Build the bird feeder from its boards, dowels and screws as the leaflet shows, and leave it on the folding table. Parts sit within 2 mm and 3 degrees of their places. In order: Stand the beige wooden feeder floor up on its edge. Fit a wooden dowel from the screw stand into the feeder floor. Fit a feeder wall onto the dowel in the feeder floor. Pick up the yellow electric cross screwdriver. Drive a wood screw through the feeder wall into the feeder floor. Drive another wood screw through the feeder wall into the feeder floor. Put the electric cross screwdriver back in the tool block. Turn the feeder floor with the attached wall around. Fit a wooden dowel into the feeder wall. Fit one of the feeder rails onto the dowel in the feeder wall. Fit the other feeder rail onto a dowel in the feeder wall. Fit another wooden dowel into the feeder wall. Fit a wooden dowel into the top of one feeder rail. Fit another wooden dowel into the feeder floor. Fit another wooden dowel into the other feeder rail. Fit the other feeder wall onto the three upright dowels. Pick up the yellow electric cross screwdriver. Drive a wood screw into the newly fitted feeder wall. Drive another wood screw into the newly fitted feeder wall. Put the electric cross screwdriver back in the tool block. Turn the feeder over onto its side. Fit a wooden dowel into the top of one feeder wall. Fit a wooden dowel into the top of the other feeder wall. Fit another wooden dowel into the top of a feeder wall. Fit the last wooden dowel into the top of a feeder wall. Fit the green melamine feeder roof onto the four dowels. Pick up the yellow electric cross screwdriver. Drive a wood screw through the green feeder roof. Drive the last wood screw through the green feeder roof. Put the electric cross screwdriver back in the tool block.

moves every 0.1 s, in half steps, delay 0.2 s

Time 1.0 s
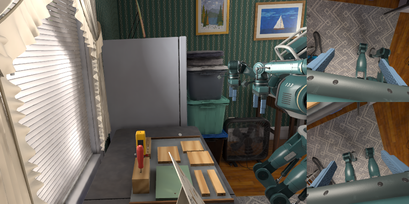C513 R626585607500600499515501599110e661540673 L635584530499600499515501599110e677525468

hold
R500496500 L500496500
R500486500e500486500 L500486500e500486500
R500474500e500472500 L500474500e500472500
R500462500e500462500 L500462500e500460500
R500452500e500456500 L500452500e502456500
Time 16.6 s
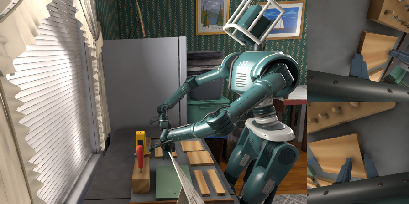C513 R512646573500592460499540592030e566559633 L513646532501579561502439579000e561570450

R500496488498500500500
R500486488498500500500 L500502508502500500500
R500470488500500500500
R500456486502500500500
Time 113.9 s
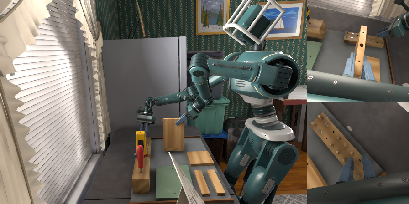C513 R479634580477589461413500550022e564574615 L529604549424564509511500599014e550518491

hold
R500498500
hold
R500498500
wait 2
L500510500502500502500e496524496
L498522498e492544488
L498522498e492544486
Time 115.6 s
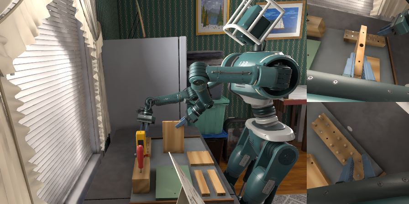C513 R478633580477589461413499550022e564574615 L529608549423563509511500599014e548527488

hold
hold
L502500498
L512492498
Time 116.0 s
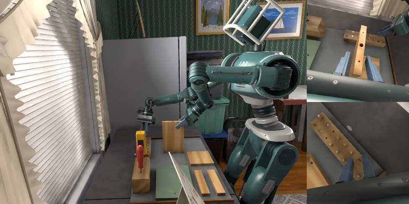C513 R479634581477589462414499550022e564575615 L529608549423563509511499599037e548527488

L524480499
L540464497
L552456495498500498510
L556460491488512490500e504460496
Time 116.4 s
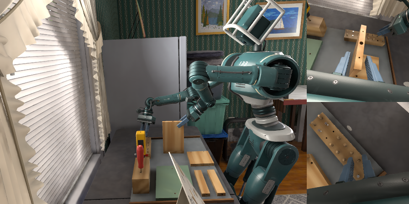C513 R479634581477589462414499550022e564575615 L534604548423563509511499599037e548525488

L550472489476524479500e504450486
L538492479467534471500e503452470
L529512467461542465500e503460458
L519528448459544461500e503466448
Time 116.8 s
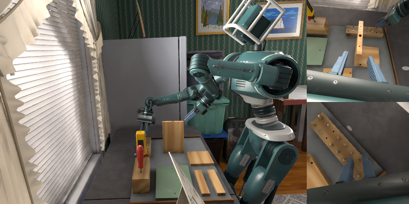C513 R479634581477589462414499550022e564574615 L543598546431571510523509597047e549518486

L513540434459544461500e501476442
L508550420459544461500e501486444
L504558408461544463500e503494452
L500560402463540465500e501502454
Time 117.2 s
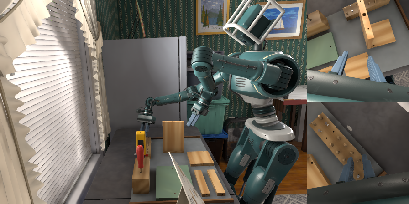C513 R479634581477589462414499550022e564574615 L547606532457590501560527575047e550511473

L498560398465536467500e499522452
L500558398469534471500e497550434
L500556398471534473500e500568422
L500556396471532473500e506574422
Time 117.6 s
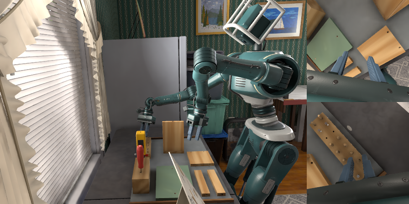C513 R479634581477589462414499550022e564574615 L547619511477596486584527548047e549516462

L500554394471530473500e514576424
L500550394473530475500e519572430
L502544394473530475500e527566431
L506542394472530477500e531564439
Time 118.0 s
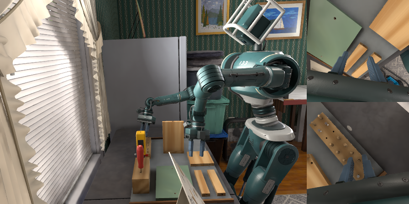C513 R479634581477589462414499550022e564575615 L546630488491595469596517523047e552531445

L508538394474528477500e533556447
L508530412478524482500e531544455
L505518436484516486500e525532469
L503510466490508494500e512518486
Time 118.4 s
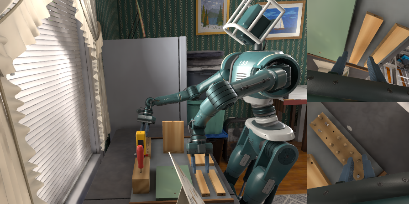C513 R479634581477589462414499550022e564574615 L548637469497589455600505504047e557541436

L500502488496504498500
hold
hold
R500508500 L500510502
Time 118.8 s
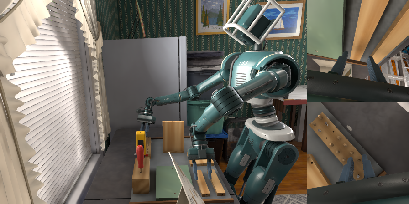C513 R479634581477589462414499551022e564574615 L548639463498587450600500497047e561545432

R500518500 L498522502
R502526498498500498500 L498530502e504528504
R502526498 L498530502e510536498
R500520500 L500526500
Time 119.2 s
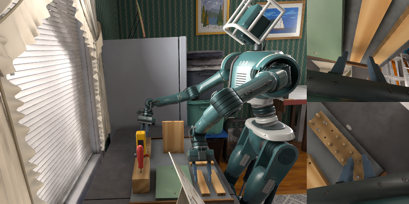C513 R479636581477589461414500550022e564574615 L548642463498586450600500498047e560546432

R500512500 L500518498
R500506500 L500510500
hold
hold
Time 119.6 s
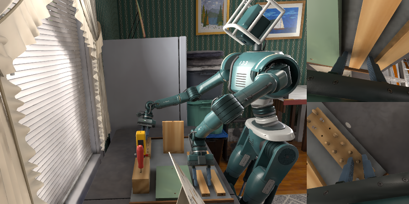C513 R479640580478589461414500551022e564575613 L548647463499587450600500498047e562552432

R500500500500500500478 L500498500500500502460
L500498500500500502460
L500500500500500500460
L500500500500500500464
